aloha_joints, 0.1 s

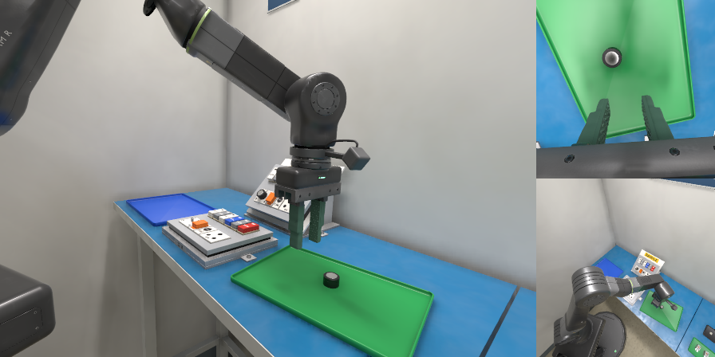R joints 50 46 74 0 60 65, 371 -472 72, 0 1 -100, -90 43 0, 37. Torso joints 453. Camera -59 -587 248, 90 40 -17, 41 -91 4
[0.874, 0.797, 1.294, 0.006, 1.051, 1.141, 0.33, 0.453]

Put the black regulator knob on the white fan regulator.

[0.923, 0.863, 1.194, 0.001, 1.080, 1.095, 0.33, 0.453]
